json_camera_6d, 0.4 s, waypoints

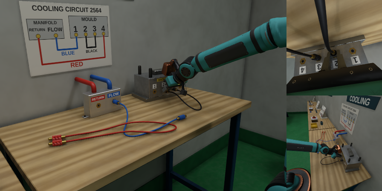R 123 -30 1233, -42 44 80, -83 17 -53, 17. Camera 383, -2 -96 -29
{"arm": {"position": [0.123, -0.030, 1.233], "rotation": [0.364, 0.883, -0.296, -0.833, 0.167, -0.527], "gripper": 0.017}}

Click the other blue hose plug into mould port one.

{"arm": {"position": [0.125, -0.032, 1.228], "rotation": [0.365, 0.883, -0.296, -0.833, 0.168, -0.527], "gripper": 0.034}}
